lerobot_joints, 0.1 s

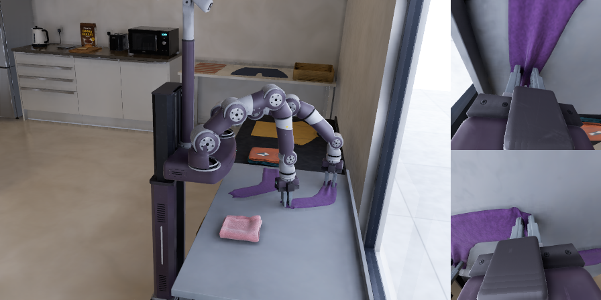R joints -23 44 14 110 -1 8 88, 402 -47 834, 7 2 -100, -90 -43 -7, 13. L joints 1 77 -8 64 0 48 -100, 602 201 834, 1 -1 -100, -99 15 -1, 24. Torso joints 726. Base. Camera 394 -1708 1723, -15 92 -37, 98 18 4
{"right_j1.pos": -22.6, "right_j2.pos": 44.5, "right_j3.pos": 14.0, "right_j4.pos": 109.8, "right_j5.pos": -1.4, "right_j6.pos": 7.6, "right_j7.pos": 88.3, "right_grip.pos": 13, "left_j1.pos": 1.4, "left_j2.pos": 76.6, "left_j3.pos": -8.4, "left_j4.pos": 63.6, "left_j5.pos": 0.5, "left_j6.pos": 47.9, "left_j7.pos": -100.4, "left_grip.pos": 25, "t1.pos": 725.6, "forward.pos": 0.0, "left.pos": 0.0, "turn_left.pos": 0.0}

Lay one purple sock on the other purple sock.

{"right_j1.pos": -22.5, "right_j2.pos": 44.6, "right_j3.pos": 14.0, "right_j4.pos": 109.8, "right_j5.pos": 0.4, "right_j6.pos": 7.2, "right_j7.pos": 86.5, "right_grip.pos": 7, "left_j1.pos": 1.3, "left_j2.pos": 77.0, "left_j3.pos": -8.5, "left_j4.pos": 63.0, "left_j5.pos": 0.1, "left_j6.pos": 48.6, "left_j7.pos": -100.0, "left_grip.pos": 15, "t1.pos": 725.3, "forward.pos": 0.0, "left.pos": -0.1, "turn_left.pos": 0.0}
